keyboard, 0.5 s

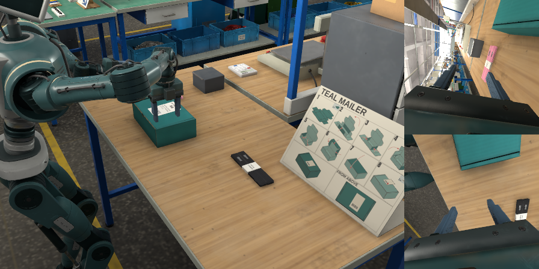R -130 671 1197, -1 100 -1, 88 1 48, 69. L -317 690 1607, 85 24 47, -22 97 -11, 70. Base. Camera 849, -1 53 85, 100 1 0

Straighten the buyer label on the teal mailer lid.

R> d8 r4 s23
